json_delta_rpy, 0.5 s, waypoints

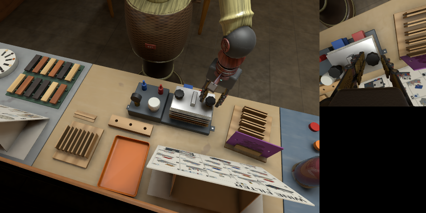R 552 338 162, 0 0 -100, 36 93 -1, 46. Base. Camera 983 227 785, -49 -10 -87, -23 97 2

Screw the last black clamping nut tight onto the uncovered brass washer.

{"arm": {"position": {"x": 0.0, "y": -0.3, "z": 0.1}, "rotation": {"roll": 0.0, "pitch": 0.0, "yaw": 2.8}, "grip": 0.04}, "base": {"forward": -0.2, "left": 0.0, "turn_left": 0.0}}
